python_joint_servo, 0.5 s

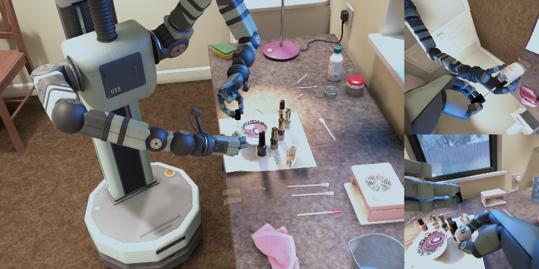R joints 104 10 59 79 -4 -18 -8, 511 175 117, -47 70 -53, 84 55 -1, 22, tips 12 20 105, 21 55 106, 7 54 106, -9 36 47. L joints 153 18 -26 126 -71 1 -146, 503 183 210, 93 -19 -31, 20 98 0, 11, tips 13 -29 104, 20 -52 105, 5 -52 105, -9 -36 47. Torso joints 573. Camera 1313 -381 955, -67 37 -64, 53 84 -8
right.servo_j([1.808, 0.167, 1.038, 1.383, -0.063, -0.312, -0.145])
right.gripper.move(0.022)
right.move_thumb(0.012, 0.020, 0.105)
right.move_index(0.021, 0.055, 0.106)
right.move_middle(0.007, 0.054, 0.106)
right.move_ring(-0.009, 0.036, 0.047)
left.servo_j([2.676, 0.313, -0.460, 2.206, -1.245, 0.026, -2.546])
left.gripper.move(0.011)
left.move_thumb(0.013, -0.029, 0.104)
left.move_index(0.020, -0.052, 0.105)
left.move_middle(0.005, -0.052, 0.105)
left.move_ring(-0.009, -0.036, 0.047)
torso.move(0.573)

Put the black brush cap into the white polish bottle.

right.servo_j([1.810, 0.167, 1.039, 1.385, -0.063, -0.311, -0.144])
right.gripper.move(0.007)
right.move_thumb(0.016, 0.051, 0.093)
right.move_index(0.018, 0.038, 0.099)
right.move_middle(0.005, 0.038, 0.099)
left.servo_j([2.659, 0.320, -0.456, 2.208, -1.246, 0.031, -2.563])
left.gripper.move(0.000)
left.move_thumb(0.014, -0.045, 0.099)
left.move_index(0.019, -0.043, 0.102)
left.move_middle(0.004, -0.044, 0.102)
